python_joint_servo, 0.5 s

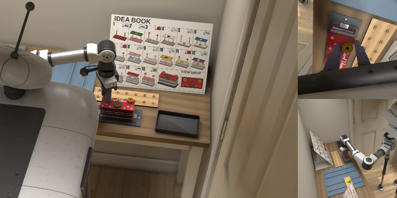R joints -34 91 79 113 85 100 163, 658 -172 90, 0 0 -100, 88 47 0, 32. Torso joints 554. Base. Camera -738 -356 1434, 72 1 -69, 8 -99 7
arm.servo_j([-0.587, 1.585, 1.374, 1.966, 1.484, 1.744, 2.837])
arm.gripper.move(0.032)
torso.move(0.554)
base.move(0.000, 0.000, 0.000)

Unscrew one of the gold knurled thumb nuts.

arm.servo_j([-0.590, 1.609, 1.389, 1.964, 1.467, 1.722, 2.532])
arm.gripper.move(0.010)
